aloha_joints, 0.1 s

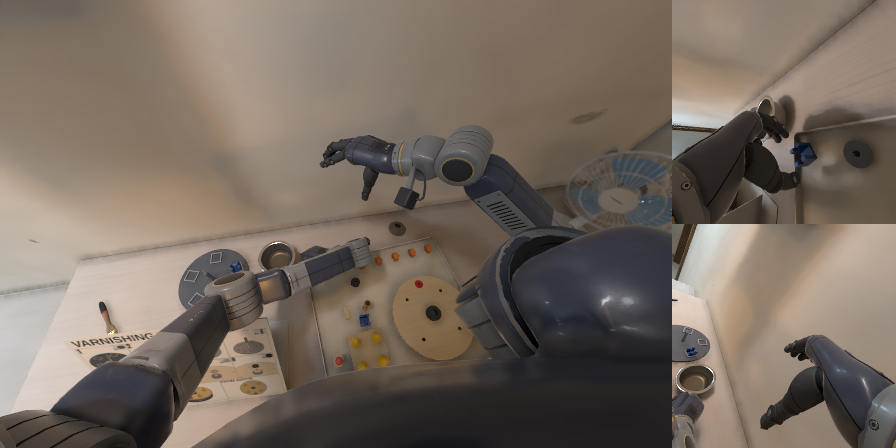R joints 79 63 -75 128 73 -56 3, 432 -150 421, 32 27 -91, 70 58 42, 96, tips 15 -12 123, 21 106 124, 4 106 125, -13 107 122, -28 104 102. L joints -28 43 -71 49 12 -103 99, 389 -36 60, -20 36 -91, -88 -48 0, 56, tips 14 -11 125, 24 -82 126, 6 -82 125, -10 -40 66, -21 -39 60. Torso joints 688. Base. Head -17 57. Camera 100 -23 786, 52 -16 -84, -30 -95 0
[-0.484, 0.754, -1.238, 0.854, 0.212, -1.793, 1.720, 0.58, 0.014, -0.011, 0.125, 0.024, -0.082, 0.126, 0.006, -0.082, 0.125, -0.010, -0.040, 0.066, -0.021, -0.039, 0.060, 1.374, 1.099, -1.303, 2.242, 1.280, -0.979, 0.049, 1.00, 0.015, -0.012, 0.123, 0.021, 0.106, 0.124, 0.004, 0.106, 0.125, -0.013, 0.107, 0.122, -0.028, 0.104, 0.102, 0.688, 0.000, 0.000, 0.000, -0.305, 0.996]

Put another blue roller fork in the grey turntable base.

[-0.495, 0.748, -1.235, 0.825, 0.210, -1.766, 1.723, 0.47, 0.015, -0.017, 0.125, 0.024, -0.077, 0.126, 0.006, -0.077, 0.125, -0.010, -0.040, 0.066, -0.021, -0.039, 0.060, 1.374, 1.099, -1.303, 2.242, 1.280, -0.979, 0.049, 1.00, 0.015, -0.012, 0.123, 0.021, 0.106, 0.124, 0.004, 0.106, 0.125, -0.013, 0.107, 0.122, -0.028, 0.104, 0.102, 0.688, 0.000, 0.000, 0.000, -0.304, 0.995]
